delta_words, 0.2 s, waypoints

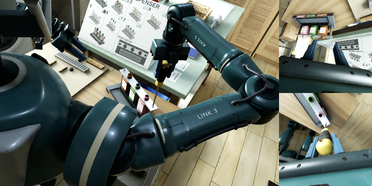R 155 456 583, -1 100 1, 98 0 21, 33. L -136 516 722, 71 70 10, -14 0 99, 45. Base. Camera 1536, 11 69 72, 99 -16 0

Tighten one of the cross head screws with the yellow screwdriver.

R near 2 ccw 54 close 33 L right 0 ccw 1 B500500500
